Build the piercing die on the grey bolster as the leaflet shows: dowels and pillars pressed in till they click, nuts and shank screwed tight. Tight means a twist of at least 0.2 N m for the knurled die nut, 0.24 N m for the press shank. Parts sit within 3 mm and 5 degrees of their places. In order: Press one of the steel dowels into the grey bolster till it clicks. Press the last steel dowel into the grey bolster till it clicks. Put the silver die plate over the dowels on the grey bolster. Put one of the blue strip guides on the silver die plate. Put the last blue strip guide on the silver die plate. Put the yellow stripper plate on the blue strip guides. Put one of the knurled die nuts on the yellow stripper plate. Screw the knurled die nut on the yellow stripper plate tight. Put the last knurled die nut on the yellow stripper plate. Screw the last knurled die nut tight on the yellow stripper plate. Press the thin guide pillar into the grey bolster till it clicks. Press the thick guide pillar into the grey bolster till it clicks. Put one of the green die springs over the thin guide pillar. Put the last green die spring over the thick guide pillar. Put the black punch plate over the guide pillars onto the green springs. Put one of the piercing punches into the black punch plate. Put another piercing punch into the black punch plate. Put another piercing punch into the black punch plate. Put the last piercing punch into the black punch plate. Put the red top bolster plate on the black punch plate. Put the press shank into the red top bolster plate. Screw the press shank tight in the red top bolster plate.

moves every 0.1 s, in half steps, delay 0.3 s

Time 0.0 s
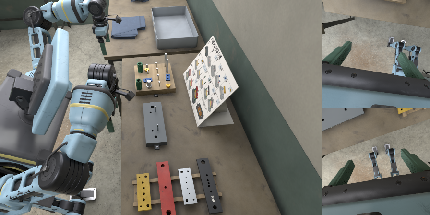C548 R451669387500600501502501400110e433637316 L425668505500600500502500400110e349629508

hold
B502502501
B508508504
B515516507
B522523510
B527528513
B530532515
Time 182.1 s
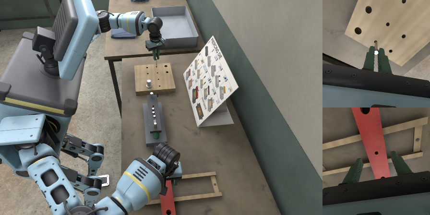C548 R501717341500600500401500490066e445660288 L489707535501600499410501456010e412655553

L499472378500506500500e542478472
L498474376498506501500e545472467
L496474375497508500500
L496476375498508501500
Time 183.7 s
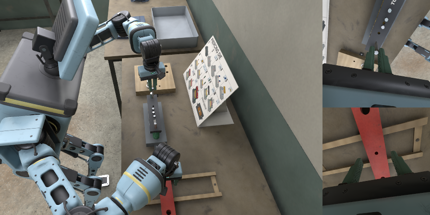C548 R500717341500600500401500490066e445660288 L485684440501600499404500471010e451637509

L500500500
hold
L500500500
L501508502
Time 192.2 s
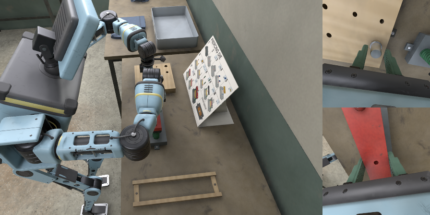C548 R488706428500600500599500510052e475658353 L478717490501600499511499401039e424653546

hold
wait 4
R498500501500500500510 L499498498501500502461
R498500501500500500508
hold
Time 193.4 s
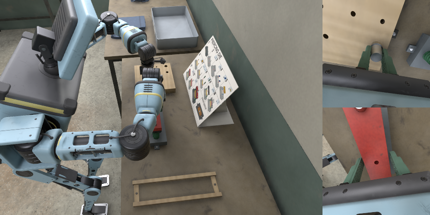C548 R487706429501600500599499510062e475658353 L478719490500600500511500401025e425654546

R501450492e499466493 L500474500e496482501
R509432464 L500452500499498498500
R516440423 L500436497
R525458390 L503422482500490500500
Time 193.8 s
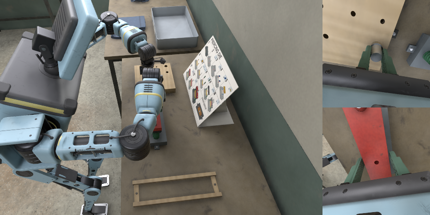C548 R487705428500600500599500510060e475658353 L478719490500600500511500401024e425654546

R529472376 L506410461501474502500
R529480373e475494393 L510412434500458500500e537448461
R528482375e468494396 L513424410500446500500
R528482375e462496402 L515438393500438500500
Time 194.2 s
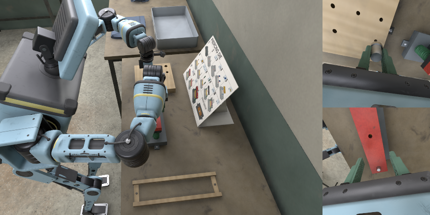C548 R490693414501600500599499510060e474652340 L478706489501600499514499401024e425649545

R528484375 L515448388500434500500
R527486380 L517450386500430500500
R525492393 L515452388500430500500
R520502415 L515454388499434498500
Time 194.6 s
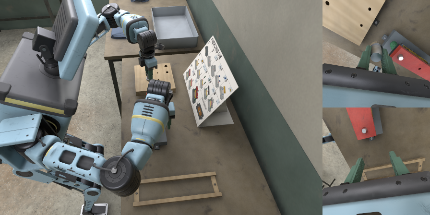C548 R496689387500600501599499511060e467651318 L480690471500600500550500413024e435638534

R513516442 L514458386499440498500e534460401
R507520468 L513482397499448498500e526470410
R502512487 L511522420500460500500e523494431
L508550451500476500500
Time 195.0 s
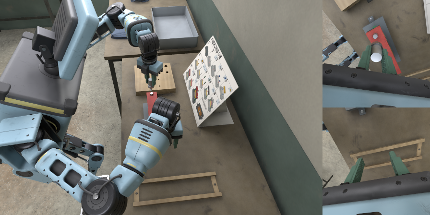C548 R501687364500600501599500511060e458652303 L483680447500600500585500448024e446629514

L505556478
L502542493499498498500
L500520500
hold
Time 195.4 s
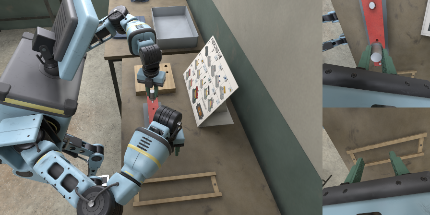C548 R502690359500600500599500510060e457654300 L486683429500600500597500475024e451627498

hold
L498506501
L498514501
L498518501
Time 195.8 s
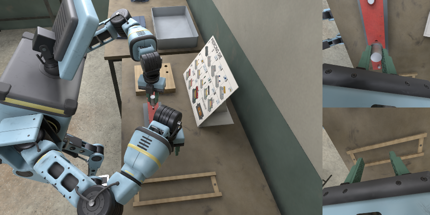C548 R502690359500600500599500510060e457654300 L486688428501600500597499476024e452630498

L500518500
L500520500
L500522500501500502500
L500518500
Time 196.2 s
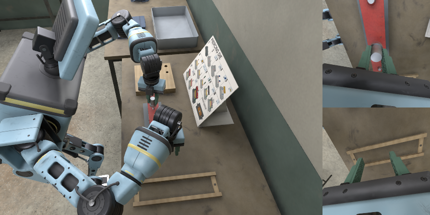C548 R502690360500600500599500510060e457654300 L485691428501600499597499476024e453631499

L500514500500508500500
L500506500500546500500e501506502
Re497496497 L499502498500588500500
L499502498500608500500
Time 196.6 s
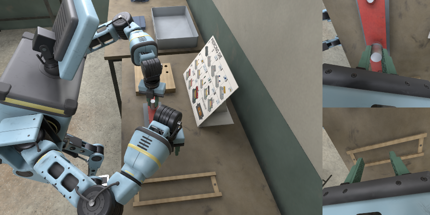C548 R502690360500600500599500510060e457654300 L486696428500600500597500476024e454633498

L499502498500612500500e504516505
L499502498500614500500
L499502498500614500500
L499502498500614500500e504518502
